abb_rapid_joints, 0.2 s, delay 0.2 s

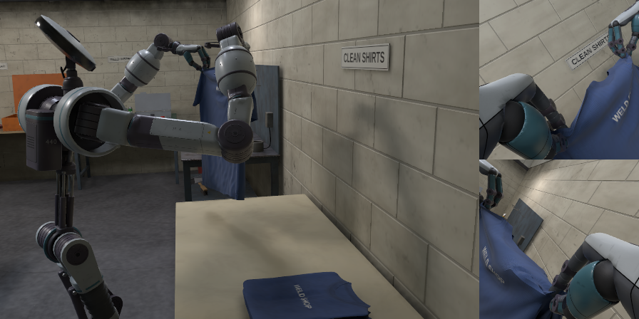R joints 78 51 -24 112 71 -79 19, 660 -247 723, 43 24 -87, 77 40 49, 0, tips 21 48 153, 31 66 156, 5 64 154. L joints 88 39 -37 89 94 -71 -11, 740 128 729, 27 -42 -86, -47 73 -50, 0, tips 22 -52 151, 31 -69 156, 6 -63 153. Torso joints 568. Base. Camera -666 -1674 774, 65 73 -22, 74 -67 -3
T_ROB_R: MoveAbsJ [78.2,51.1,-24.4,111.9,70.9,-79.3,19.3], vmax, fine, tool0;
T_ROB_R: g_MoveTo 0.0;
T_ROB_R: Set_thumb [20.7,47.8,153.4];
T_ROB_R: Set_index [30.9,66.4,155.6];
T_ROB_R: Set_middle [4.8,63.6,153.9];
T_ROB_L: MoveAbsJ [87.7,39.0,-36.8,89.0,93.6,-70.9,-11.1], vmax, fine, tool0;
T_ROB_L: g_MoveTo 0.0;
T_ROB_L: Set_thumb [22.3,-51.5,151.3];
T_ROB_L: Set_index [30.6,-69.3,155.6];
T_ROB_L: Set_middle [6.3,-63.2,152.7];
Set_torso [568.1];
Set_base [0.0,0.0,0.0];

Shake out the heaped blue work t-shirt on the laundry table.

T_ROB_R: MoveAbsJ [78.1,51.7,-23.9,112.5,71.2,-79.4,19.5], vmax, fine, tool0;
T_ROB_R: Set_thumb [25.7,83.2,137.3];
T_ROB_R: Set_index [28.3,40.8,143.4];
T_ROB_R: Set_middle [6.3,53.8,148.8];
T_ROB_L: MoveAbsJ [87.9,39.2,-36.8,89.8,93.6,-71.0,-10.6], vmax, fine, tool0;
T_ROB_L: Set_thumb [25.5,-79.9,138.1];
T_ROB_L: Set_index [28.4,-43.4,143.4];
T_ROB_L: Set_middle [6.8,-55.1,148.4];
Set_base [81.3,21.2,8.4];
